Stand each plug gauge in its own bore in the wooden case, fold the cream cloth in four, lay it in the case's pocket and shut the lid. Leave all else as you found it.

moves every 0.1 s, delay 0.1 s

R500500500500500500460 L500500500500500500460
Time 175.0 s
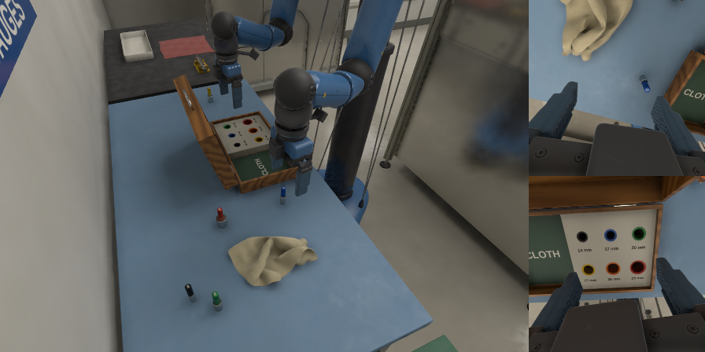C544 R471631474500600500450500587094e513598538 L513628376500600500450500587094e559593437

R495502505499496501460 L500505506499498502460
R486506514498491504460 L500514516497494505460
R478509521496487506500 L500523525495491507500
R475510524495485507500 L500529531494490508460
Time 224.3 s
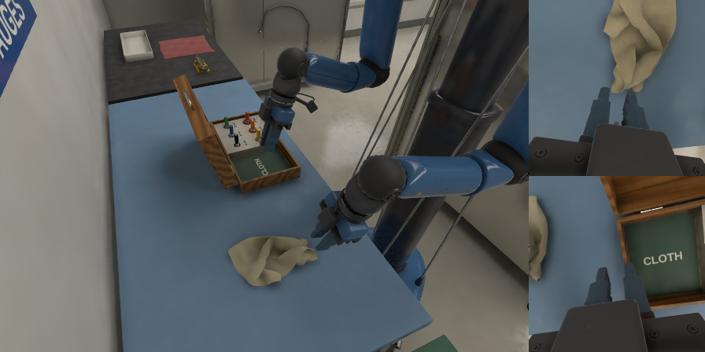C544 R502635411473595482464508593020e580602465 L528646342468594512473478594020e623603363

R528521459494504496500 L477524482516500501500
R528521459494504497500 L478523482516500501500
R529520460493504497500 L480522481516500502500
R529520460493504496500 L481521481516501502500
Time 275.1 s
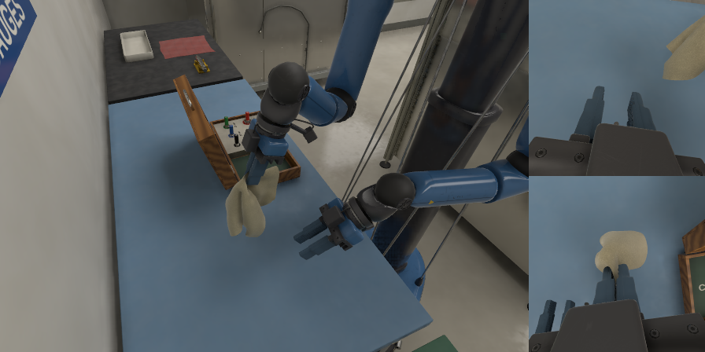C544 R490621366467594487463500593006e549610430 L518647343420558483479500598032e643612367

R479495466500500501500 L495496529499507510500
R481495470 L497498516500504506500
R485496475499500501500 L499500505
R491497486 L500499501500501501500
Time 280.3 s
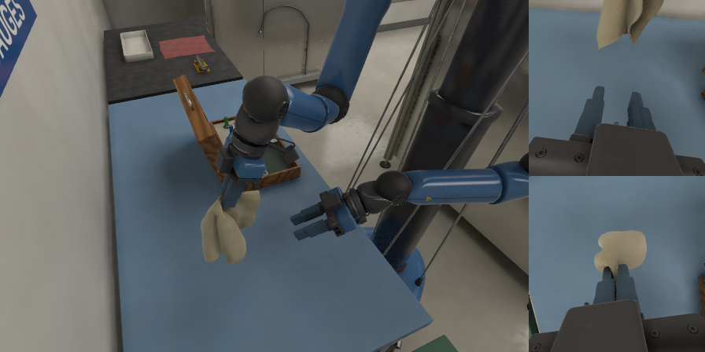C544 R480618349466593486462500593006e540601416 L516646353412547489488500599032e648611364

hold
R500498500502494501500
R500496500504488502500
R500495500505485502500
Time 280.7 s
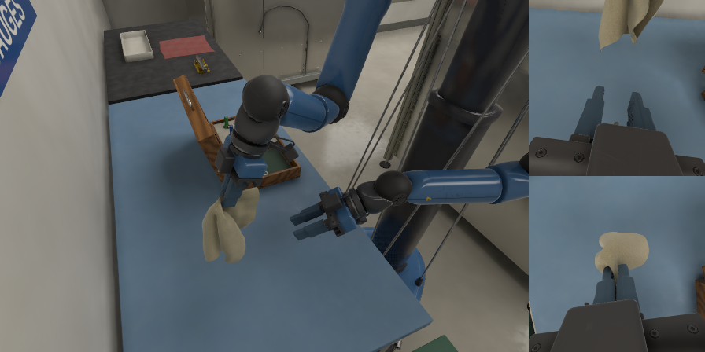C544 R480618349466593486456497590006e540601416 L516646353412547489488500599032e648611364

R500495501506484502500
R499495501507483503500
R499495500507483503500
R500495500506483502500
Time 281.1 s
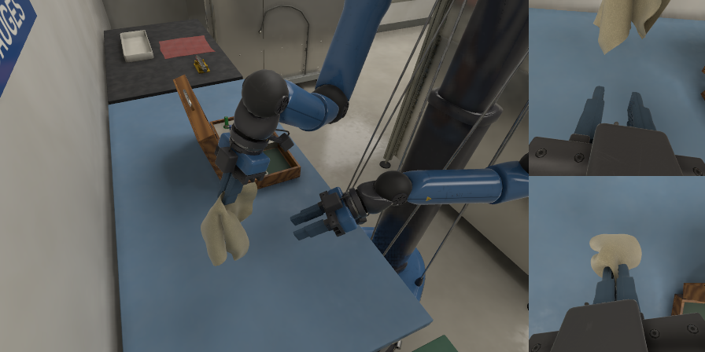C544 R480616349465593486436487576006e539601415 L516646353412547489488500599032e648611364

R500495501506484502500
R500495501506484503500
R500495500506483503500
R500495500507483502500
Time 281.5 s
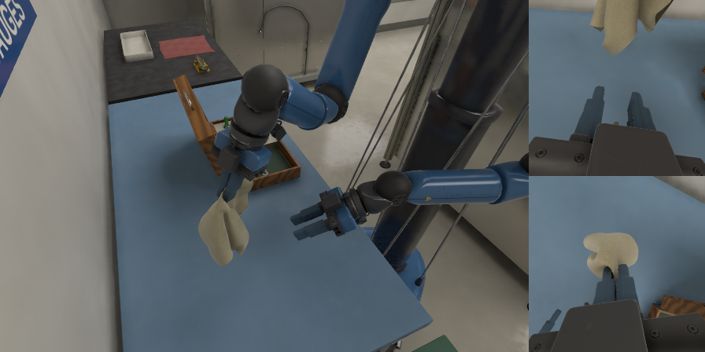C544 R480614349465593486419478555006e539600415 L516646353412547489488500599032e648611364

R500494501507484502500
R500495501506483503500
R500495501506483503500
R500495501506483502500
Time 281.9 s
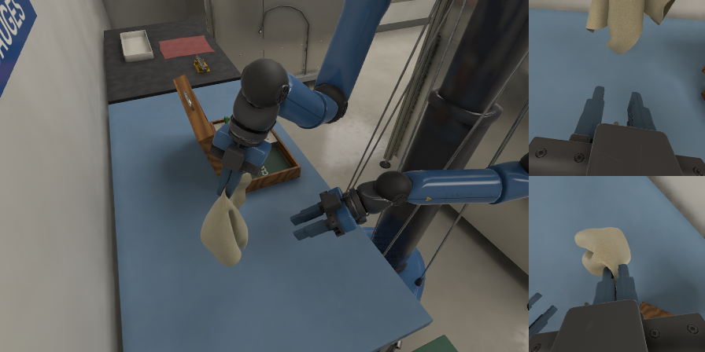C544 R480611350465593486409470530006e538599414 L516646353412547489488500599032e648611364

R500495500506483502500
R500495500506484503500
R500495500506484503500
R500495501507483502500
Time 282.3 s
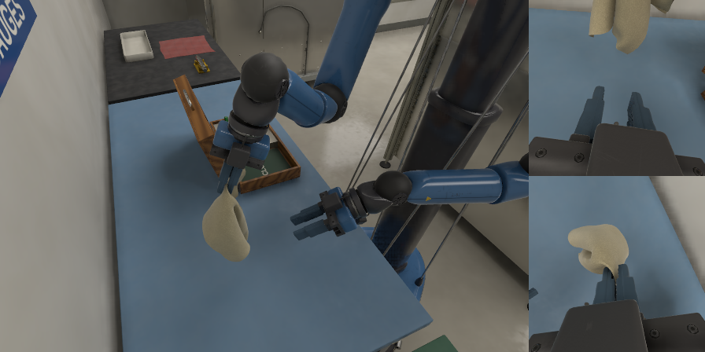C544 R480609350465593486406465503006e538599413 L516646353412547489488500599032e648611364

R500494501507483502500
R500495500505485502500
R500497500504488502500
R500498501503493501500
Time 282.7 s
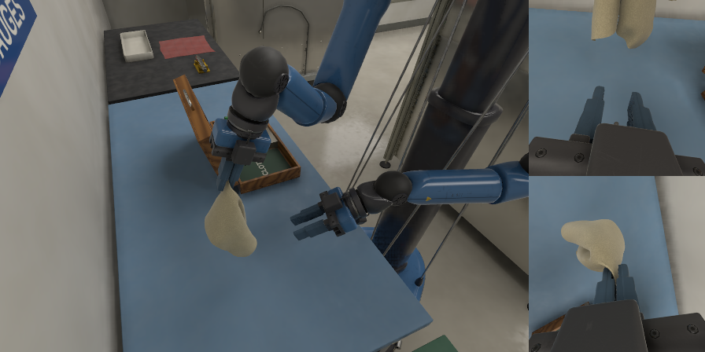C544 R479607350466593486410463477006e537598413 L516646353412547489488500599032e648611364

hold
hold
hold
hold
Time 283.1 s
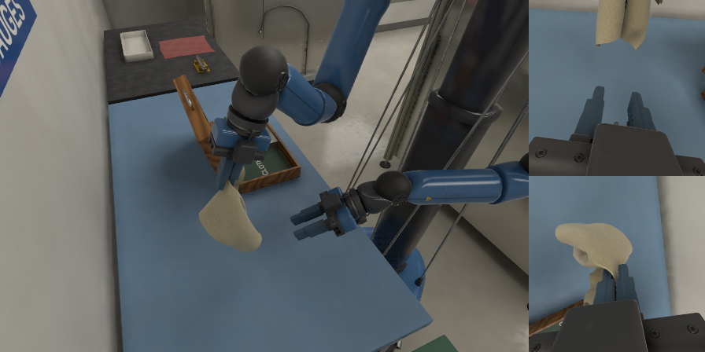C544 R479607350466593486411463473006e537598412 L516646353412547489488500599032e648611364

hold
hold
hold
hold
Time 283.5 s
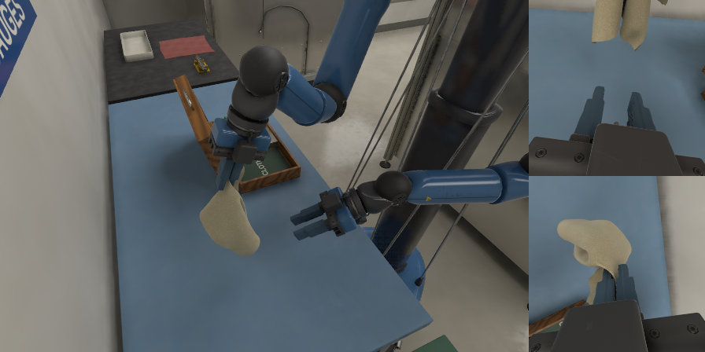C544 R479607350466593486411463473006e537598412 L516646353412547489488500599032e648611364

hold
hold
hold
hold
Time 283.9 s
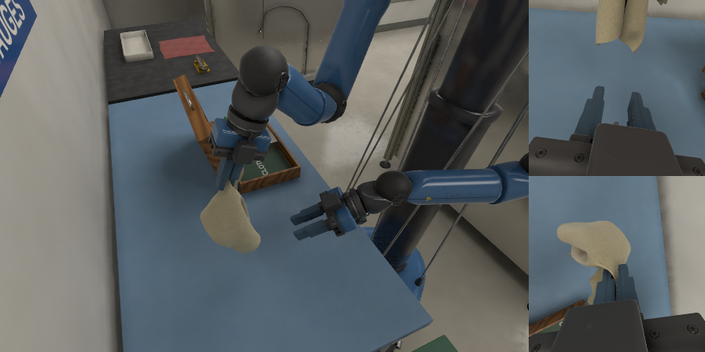C544 R479607350466593486411463473006e537598412 L516646353412547489488500599032e648611364

hold
hold
hold
hold
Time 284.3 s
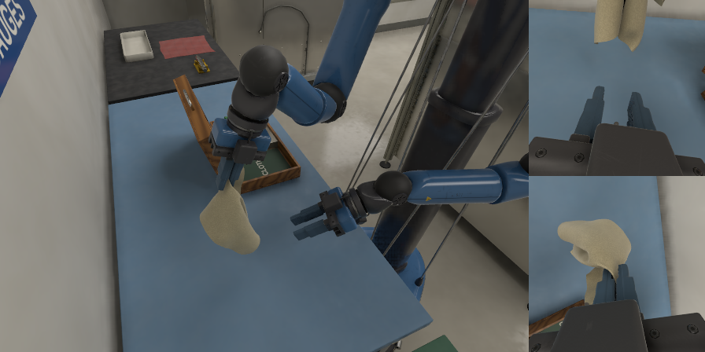C544 R479607350466593486411463473006e537598412 L516646353412547489488500599032e648611364

hold
hold
L489503493499496504496
L478507486498492507500
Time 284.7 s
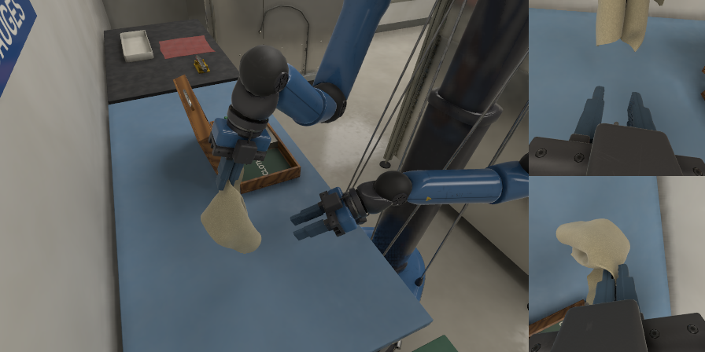C544 R480607350466593486411463473006e537598412 L516646353412546488487500599032e648611364

L474509484498491508500
L473509484498491509500
L474508485498491509500
L477507486498492508500
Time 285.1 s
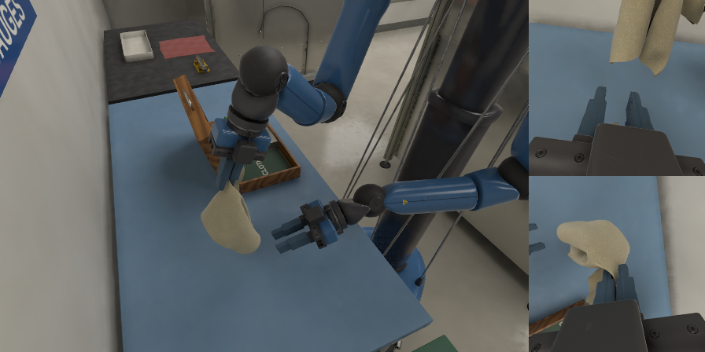C544 R479607350466593486411463473006e537598412 L504650345409534475473501596028e637614363

L486504492499495505500
L496501497500498502500
hold
L501499500
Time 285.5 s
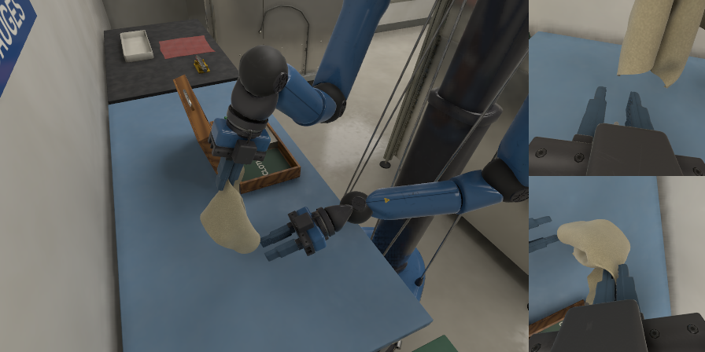C544 R479607350466593486411463473006e537598412 L499652342409527469468500595028e630615362

hold
hold
L491500497
L482499493
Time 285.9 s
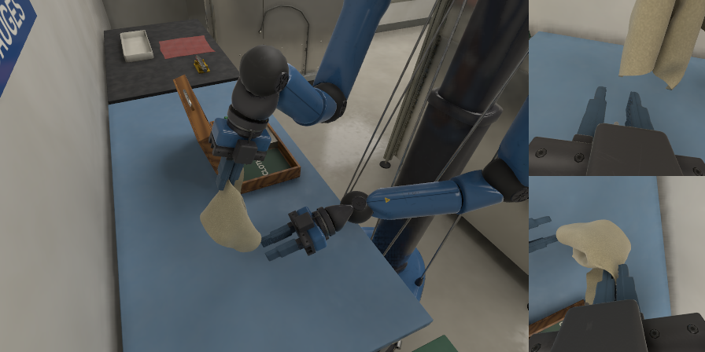C544 R480607350466593486411463473006e537598412 L499652342409528469468500595028e630615362

L477498492
L478498492
L480494493
L484491495
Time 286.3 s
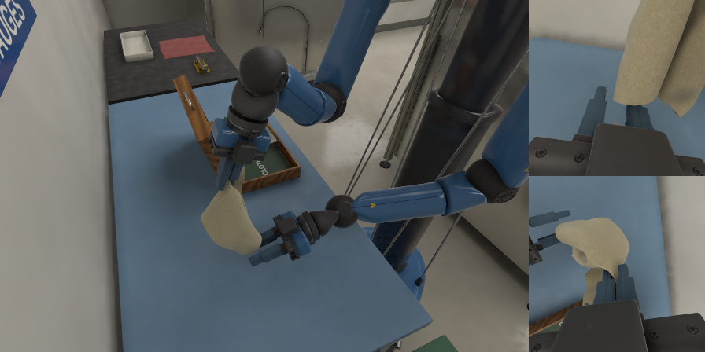C544 R479607350466593486411463473006e537598412 L489651338409527469468500595028e621616362

L491493497
hold
hold
hold
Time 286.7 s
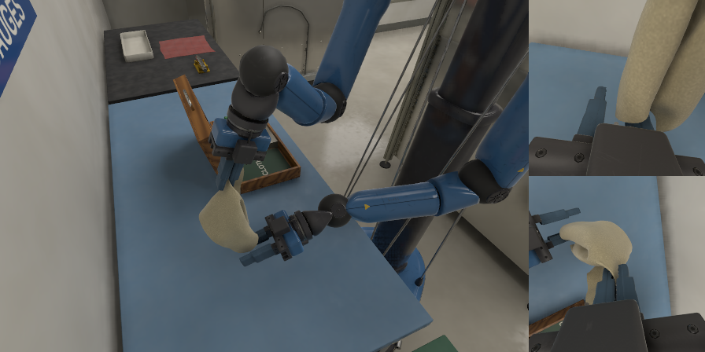C544 R479607350466593486411463473006e537598412 L485649337409528469468500595028e617616362

L500500500500500500492
hold
hold
hold
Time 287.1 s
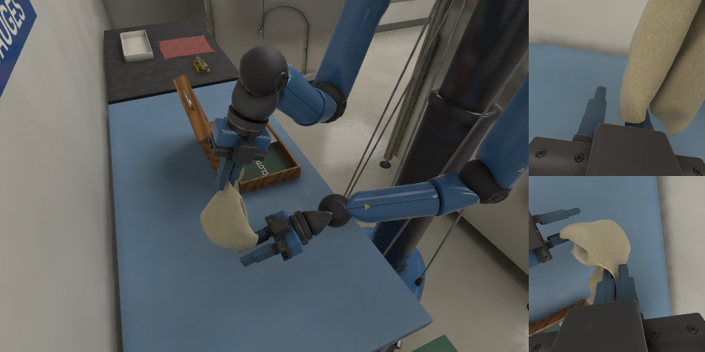C544 R479607350466593486411463473006e537598412 L485649337409528469468500595028e617616362

hold
hold
hold
L500499500500500500492
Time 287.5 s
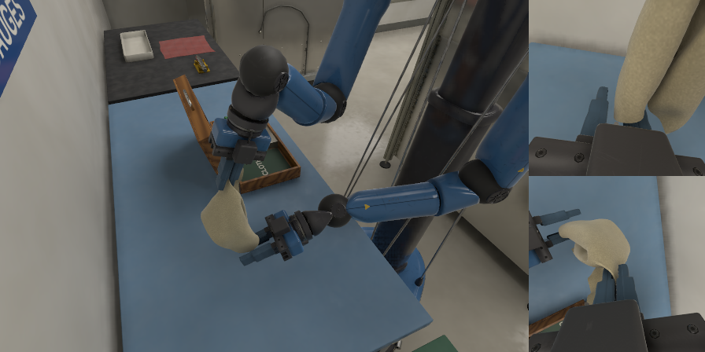C544 R479607350466593486411463473006e537598412 L485649337409528469468500595020e617616362

L500499500500500500492
L500500500500500500493
L500500500500500500495
L500500501500500500497
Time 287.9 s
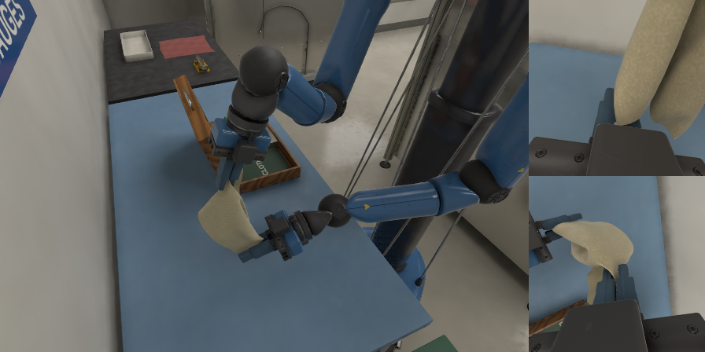C544 R479607350466593486411463473006e537598412 L485649337409528469468500595007e617616362

hold
L501499500500500500497
hold
L500500500
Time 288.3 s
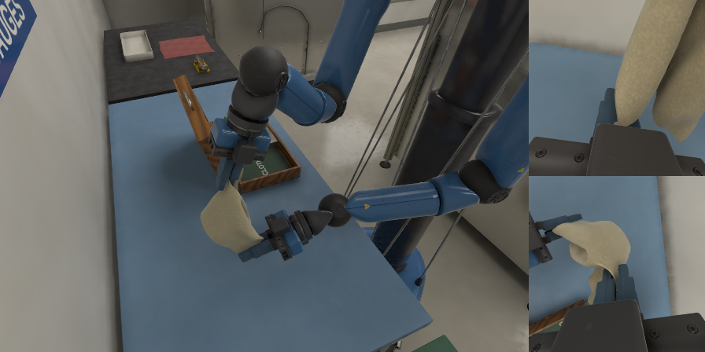C544 R479607350466593486411463473006e537598412 L485649337409528469467500595006e617616362

L500500499
L502495494
L505491489
L504493491
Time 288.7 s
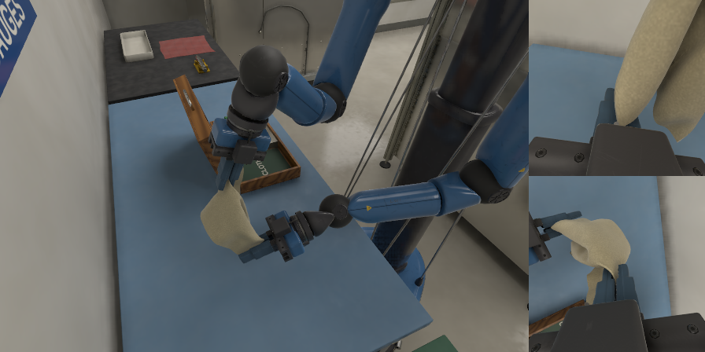C544 R479607350466593486411463473006e537598412 L486647335409528469467500595006e617616362

hold
hold
hold
hold
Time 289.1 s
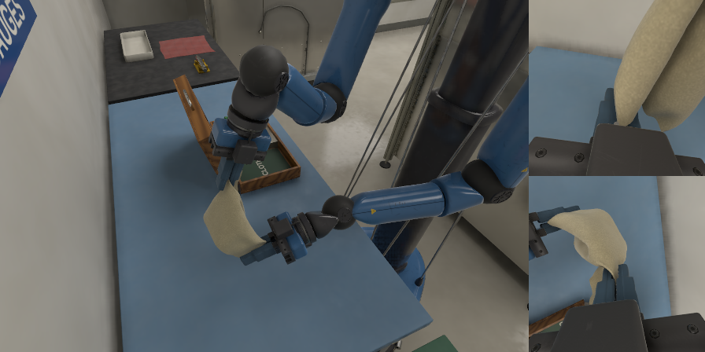C544 R480607350466593486411463473006e537598412 L487646334409528469467500595006e618616362

hold
R497501503 L500497495498503498500
R494503506 L500494491496505496500
R494504508500499501500 L500492489495507495500
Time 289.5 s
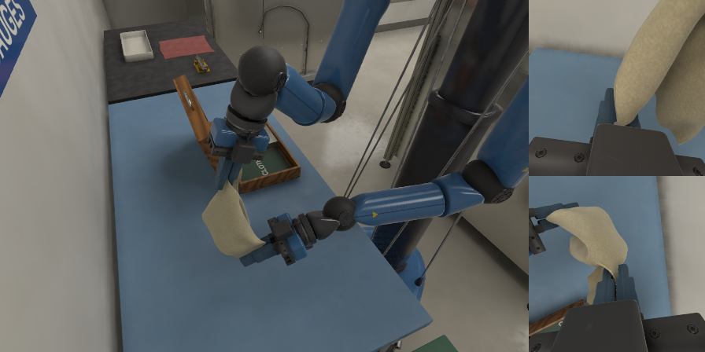C544 R478607351466593486411463473006e537598413 L487645332409529471470503595006e618616362

R496505509499499502500 L500491489494509494500
R498506511499499503500 L501488489493510493500
R503507511499499504500 L505487490492511493500
R508506510499499504500 L508486491491512493500
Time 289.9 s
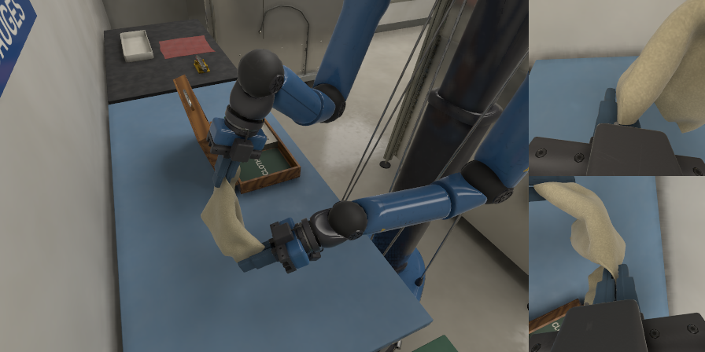C544 R477610355463592485413460472006e538601417 L487641327409536480484514598006e617616362

R511506510499499503500 L511485493490512493500
R512506509499499503500 L513485495489512493500
R513506509499499503500 L515486497488512492500
R514506509500499503500 L517486499488511492500
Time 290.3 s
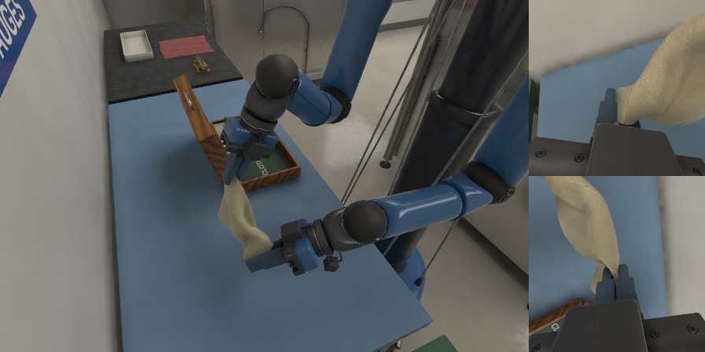C544 R482613359458589482415455471006e543606423 L492634324410543491505530595006e618616362

R515506508 L518486501488511492500
R516505508500499501500 L519486502488511492500
R514504507500499501500 L516489502489510491500
R510503504 L513493502489509489500
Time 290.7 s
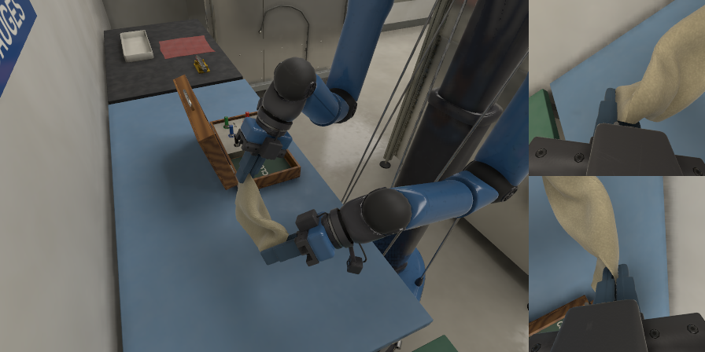C544 R488615363456588482417453470006e549609428 L501628325416554497525545586006e619616362

R508503503 L510495502489508489500
R508503503501499500500 L509495502489508489500
R508502503 L510495503489508488500
R509502504 L511494503489508488500
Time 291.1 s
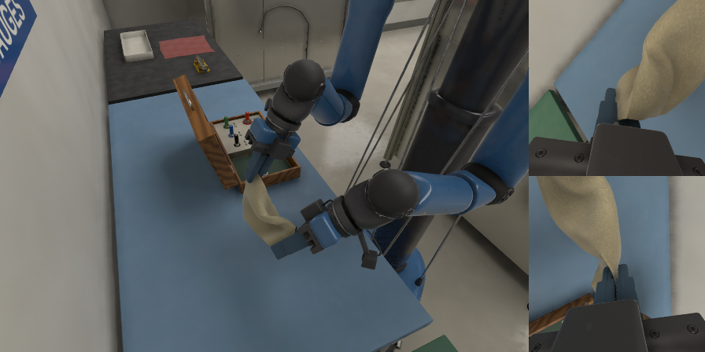C544 R492617365456588482418453469006e552611431 L505626326426567497544552573006e617616361

R509502504 L512494503489508488500
R509502504501499500500 L512494503488508489500
R509502504 L512494503488508488500
R509502503 L511494503489508488500
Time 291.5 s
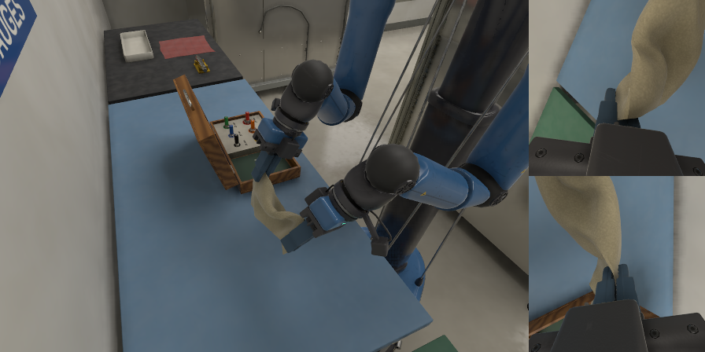C544 R496618366456588482418453468006e554612434 L511623327438578493562554557006e613616359

R509503503 L511493503489507489500
R509503504 L511494503489507488500
R508502504501499500500 L510494502490507489500
R507501503 L508495502492506492500
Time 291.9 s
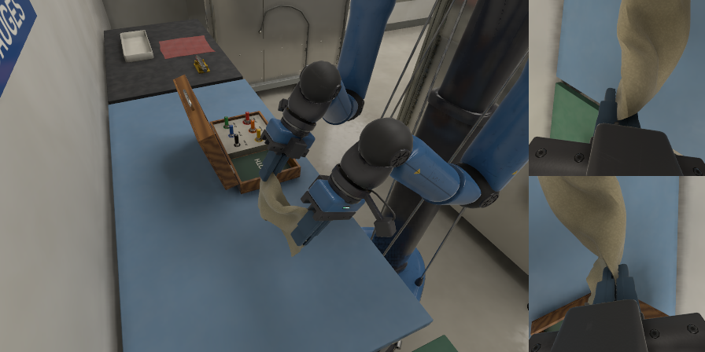C544 R500619368456588482418453467006e556613436 L516621329452586485577550540006e608615358

R504501501 L505497501496504495500
L502499500
hold
L500500500
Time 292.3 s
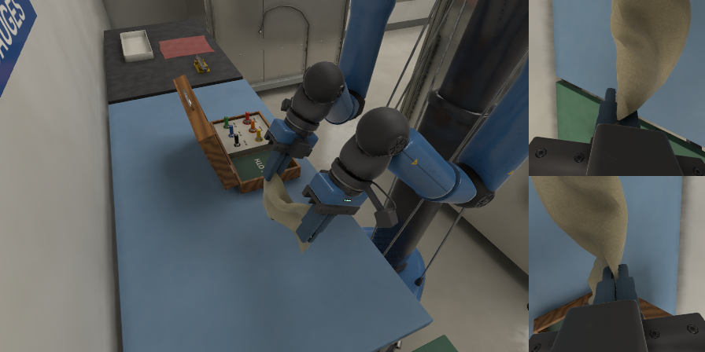C544 R502619368456588483418453467006e557613437 L518620329456588483582547533006e605615358

L500500500499500500500
hold
hold
hold
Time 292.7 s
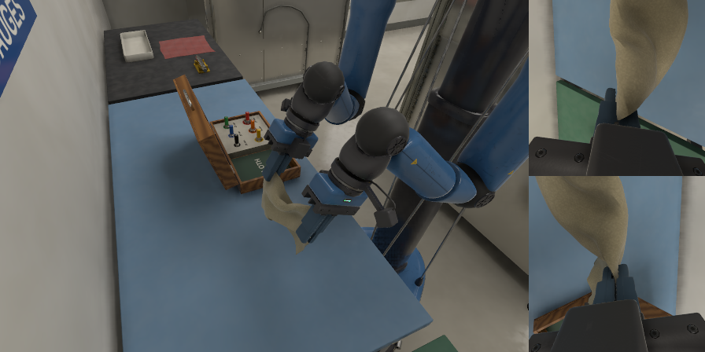C544 R502619368456588483418453467006e557613437 L518620329456588482582547533006e605615358

hold
hold
hold
hold
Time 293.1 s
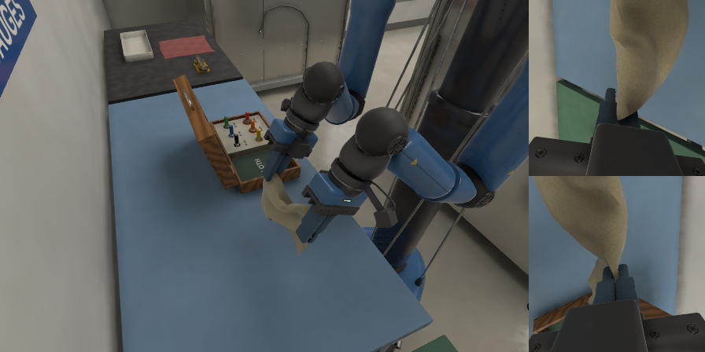C544 R502619368456588483418453467006e557613437 L518620329456588482582547533006e605615358

hold
hold
hold
hold
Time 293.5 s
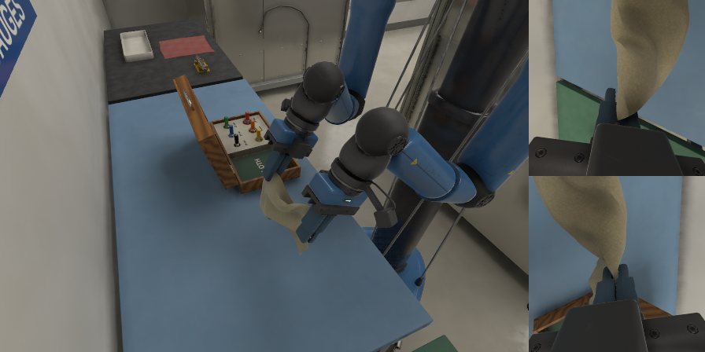C544 R502619368456588483418453467006e557613437 L518620329456588482582547533006e605615358

hold
hold
hold
hold
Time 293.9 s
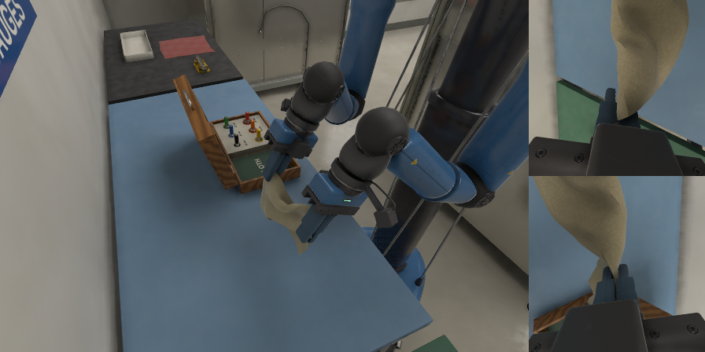C544 R502619368456588483418453467006e557613437 L518620329456588482582547533006e605615358

hold
hold
hold
hold
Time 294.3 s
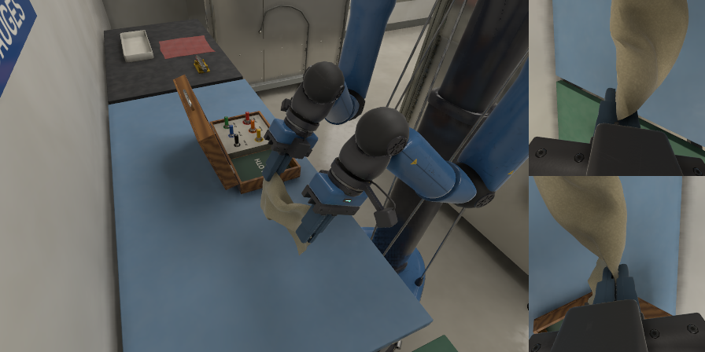C544 R502619368456588483418453467006e557613437 L518620329456588482582547533006e605615358

hold
hold
hold
hold
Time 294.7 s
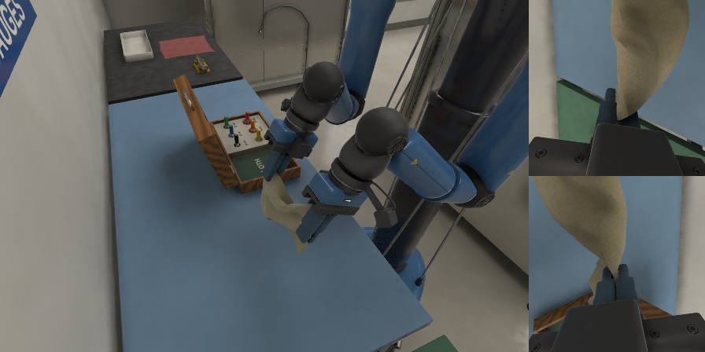C544 R502619368456588483418453467006e557613437 L518620329456588482582547533006e605615358

hold
hold
hold
hold
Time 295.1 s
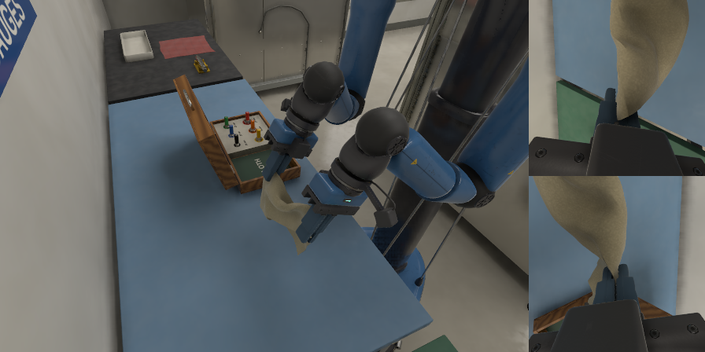C544 R502619368456588483418453467006e557613437 L518620329456588482582547533006e605615358

hold
hold
hold
hold
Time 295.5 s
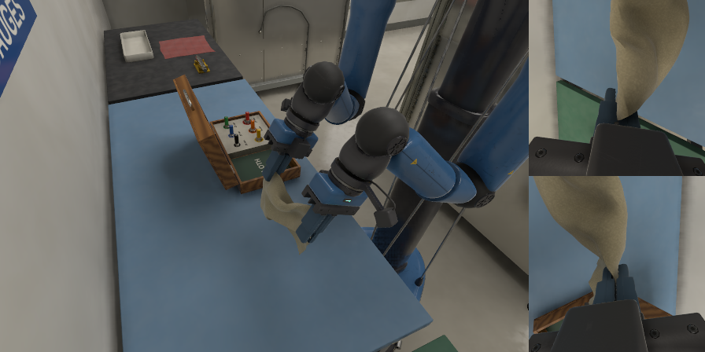C544 R502619368456588483418453467006e557613437 L518620329456588482582547533006e605615358

hold
hold
hold
hold
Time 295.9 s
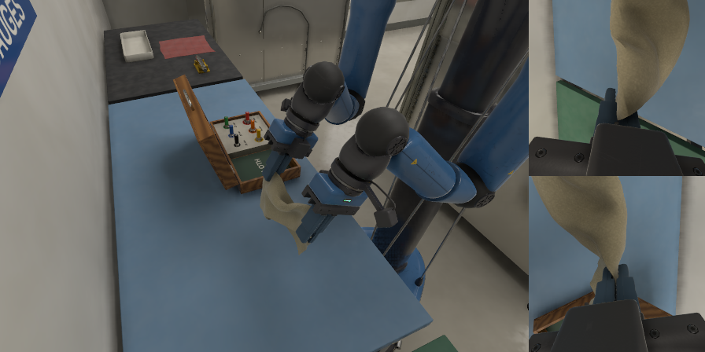C544 R502619368456588483418453467006e557613437 L518620329456588482582547533006e605615358

hold
hold
hold
hold
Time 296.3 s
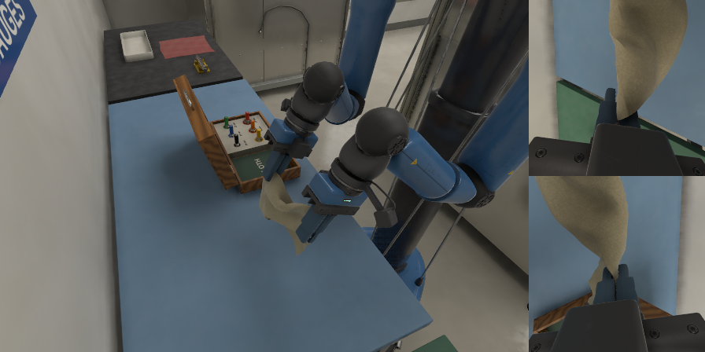C544 R502619368456588483418453467006e557613437 L518620329456588482582547533006e605615358

hold
hold
hold
hold
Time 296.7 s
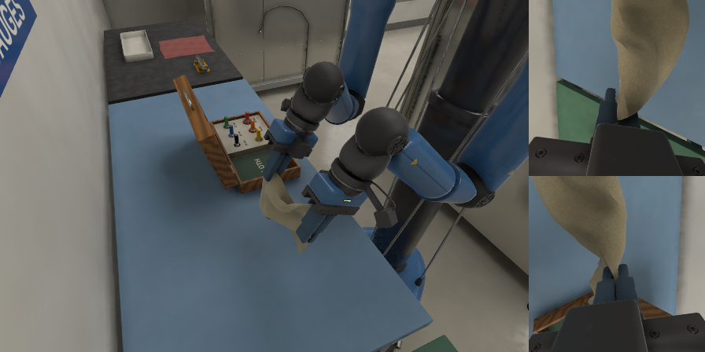C544 R502619368456588483418453467006e557613437 L518620329456588482582547533006e605615358

R498506504500494499500 L504504507501495499500
R495512508501487498500 L507509514501491499500
R494516511501484498500 L509512518501489499500
R493517512501483498500 L510513520501487498500
